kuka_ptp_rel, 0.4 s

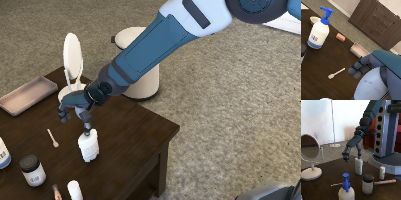R joints 79 84 56 -2 11, 216 -717 115, 13 -8 -99, 3 -100 9, 71, tips 14 3 124, 22 89 125, 4 89 125. Torso joints 469. Camera 525 -223 683, -61 -45 -66, -60 80 0

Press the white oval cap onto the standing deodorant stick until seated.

PTP_REL {A1 0.02, A2 -2.91, A3 2.58, A4 0.19, A5 -0.01}
GRIP(67.5)
SET_thumb({thumb_x 1.0, thumb_y 1.1, thumb_z 0.2})
